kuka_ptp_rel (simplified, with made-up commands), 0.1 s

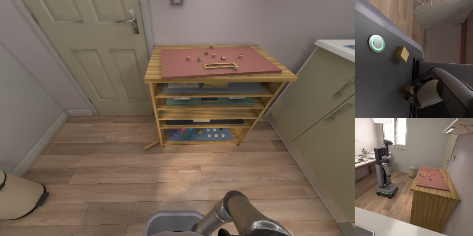R joints 32 15 38 67 117 31 -3, -8 -63 262, -25 51 -82, -89 -45 0, 4, tips 13 27 104, 13 50 105, 5 37 57, -8 34 50. Torso joints 545. Base. Head 0 48. Camera 129 -1 1217, 67 0 -74, 0 -100 0

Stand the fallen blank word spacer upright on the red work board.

PTP_REL {A1 0.79, A2 0.33, A3 -0.44, A4 1.26, A5 -0.30, A6 -0.32, A7 0.66}
GRIP(0.0)
